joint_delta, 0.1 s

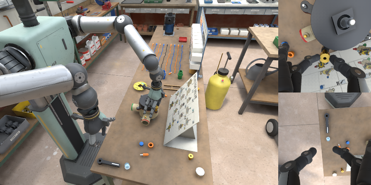R joints 123 56 -123 121 -76 13 61, 453 -300 291, 1 1 -100, -1 100 1, 36, tips 0 -28 145, 23 99 133, 0 26 147, -23 101 131. L joints 97 3 -127 62 -60 22 37, 634 56 157, 1 -1 -100, 45 89 0, 19, tips 0 20 144, 23 -84 142, 0 -17 146, -23 -85 142. Torso joints 819. Base. Camera 722 -619 857, -21 73 -65, 97 23 -5

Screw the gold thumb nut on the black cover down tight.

R502500501500498502500499t500500500i500504496m500501500r500502498 L510492481500514518376486t500498499i500498499m500503499r500501501 T498 B500500500
